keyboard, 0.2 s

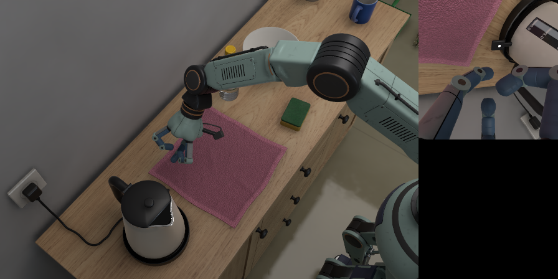R -116 1081 581, -34 84 -42, -53 -54 -65, 10, tips 0 0 147, 17 10 109, -17 10 108. Camera 1192, -2 86 51, 100 2 0

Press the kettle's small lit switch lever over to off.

> a1 f1
